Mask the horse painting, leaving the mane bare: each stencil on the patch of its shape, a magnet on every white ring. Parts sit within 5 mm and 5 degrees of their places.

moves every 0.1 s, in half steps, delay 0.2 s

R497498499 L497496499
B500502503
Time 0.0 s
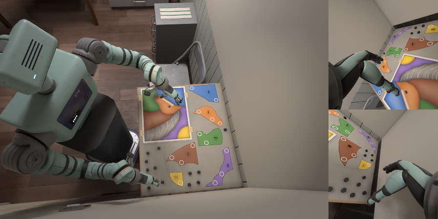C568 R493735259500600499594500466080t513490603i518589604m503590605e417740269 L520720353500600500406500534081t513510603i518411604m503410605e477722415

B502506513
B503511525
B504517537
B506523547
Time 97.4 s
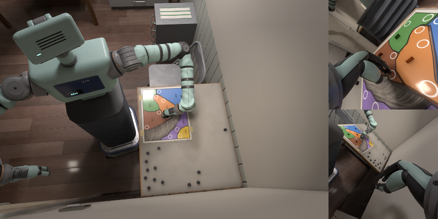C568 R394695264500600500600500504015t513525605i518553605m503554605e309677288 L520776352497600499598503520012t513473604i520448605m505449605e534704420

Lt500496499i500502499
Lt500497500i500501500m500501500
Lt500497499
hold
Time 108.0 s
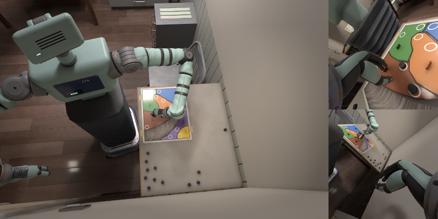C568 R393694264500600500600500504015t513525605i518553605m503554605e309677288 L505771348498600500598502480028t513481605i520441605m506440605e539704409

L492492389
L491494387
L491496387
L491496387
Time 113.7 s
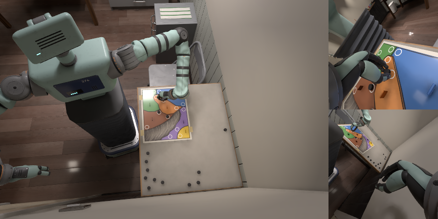C568 R393695264500600500600500504015t513525605i518553605m503554605e309677288 L513776381498600500598502480012t513472604i520448605m505448605e530692432

Lt500493498i499503499m500504498
L499498503t500495498i500502499
L502502503t500495499m500503499
L502506503t500496499i500501500m500502499
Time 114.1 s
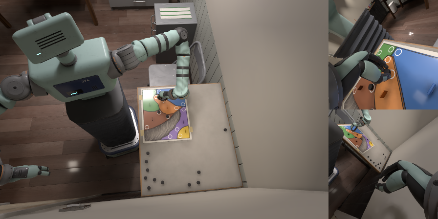C568 R393695264500600500600500504015t513525605i518553605m503554605e309677288 L513776381498600500598502480012t513473604i520448605m506448605e530692432

L501510502t500492498i499503500m500504499
L501508502t501490497i499504499
L498504501m499505498
L498502501t500493498i500503499
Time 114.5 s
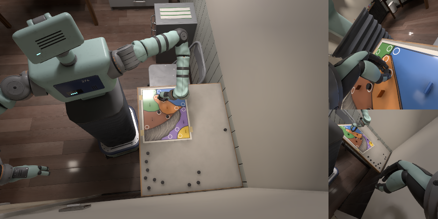C568 R393695264500600500600500504015t513525605i518553605m503554605e309677288 L514778381498600500598502480013t513473604i520447605m506448605e530693432

L498502501t500495499m500504499
Lt500497500i500501500m500502500
L498498501t500499500i499500500m501500500
Lt500501500i499499500m500499500
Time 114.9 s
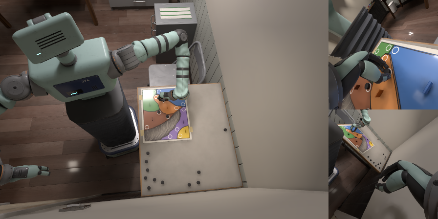C568 R393695264500600500600500504015t513525605i518553605m503554605e309677288 L514779381498600500598502480013t513473604i520447605m505448605e530694432

Li500498500m500498500
Lt500502500i500498500m500497500
Lt500503500i500497500m500496500
hold
Lt500503500
Li500499500
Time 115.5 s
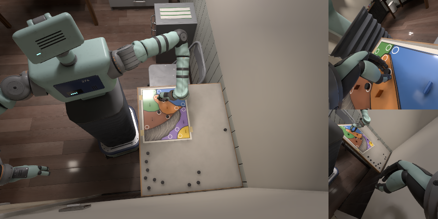C568 R393695264500600500600500504015t513525605i518553605m503554605e309677288 L514780381498600500598502480018t513476605i520445605m505444605e530694432

hold
Lt500501500
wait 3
L498488501
L497478499t500502500i500498500m500498500
L495468489500498500500
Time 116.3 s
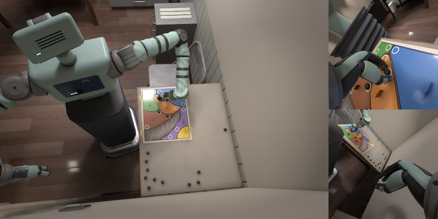C568 R393695264500600500600500504015t513525605i518553605m503554605e309677288 L514780381498600500598502480023t513479605i520443605m505443605e530694432

L493460476t500502500
L490464456500498500500
L486476437500496500500
L482484416501494502500
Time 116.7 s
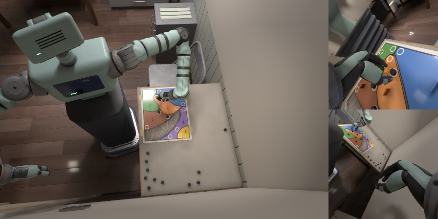C568 R393694264500600500600500504015t513525605i518553605m503554605e309677288 L513773378498600500598502481027t512480605i520441605m505441605e532690430

L478488404498494501500
L477490395498494501500
L474492390498494501500
L472494388498494501500
